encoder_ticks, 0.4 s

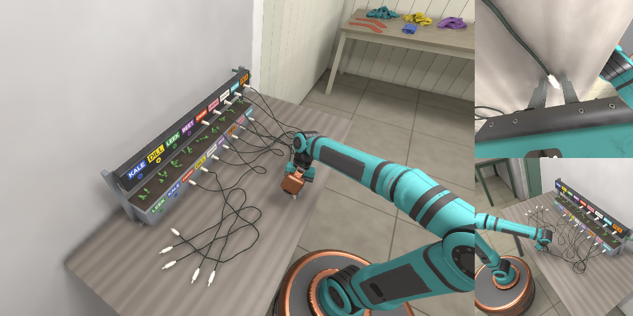R joints 17 -15 127 14 84 -140, 420 -57 15, -18 31 -93, -87 -49 0, 28. Camera 128 497 833, 53 -45 -72, -66 -75 -2
2241,1878,3491,2207,3000,460,28

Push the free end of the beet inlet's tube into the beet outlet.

2241,1878,3491,2208,3000,460,0
